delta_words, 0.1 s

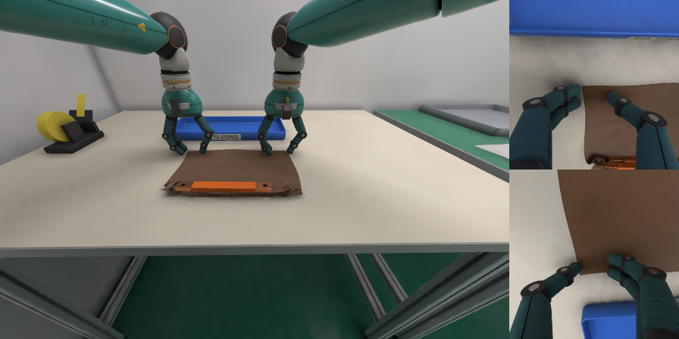R 67 209 407, 0 100 1, -100 0 3, 38, tips 0 -28 145, 12 27 146, -12 27 146. L -167 209 408, -1 100 1, 100 1 -2, 37, tips 0 28 145, 12 -27 147, -12 -27 146. Base. Head 0 34. Camera 226, 0 56 83, 100 0 0

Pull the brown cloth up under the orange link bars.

R down 2 tipaway 0 open 1t500500500i500500500m500500500 L down 3 tipleft 1 open 1t500501500i500500500m500500500 B500500500
